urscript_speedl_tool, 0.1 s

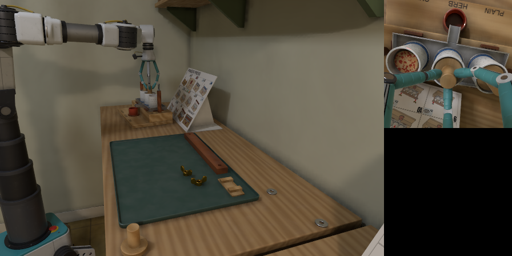R -236 256 1468, 0 100 -1, -11 1 99, 21, tips 0 -17 199, 16 8 199, -14 8 199. Base. Camera 426, 0 32 95, 100 -1 0

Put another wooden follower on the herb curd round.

speedl(in_tool([0.000, 0.000, 0.000, 0.00, 0.00, 0.00]), a=5)
rq_move(244)
set_thumb([0.000, -0.030, 0.010])
set_index([0.040, 0.030, 0.020])
set_middle([-0.040, 0.020, 0.020])
set_base([0.000, 0.000, 0.00])
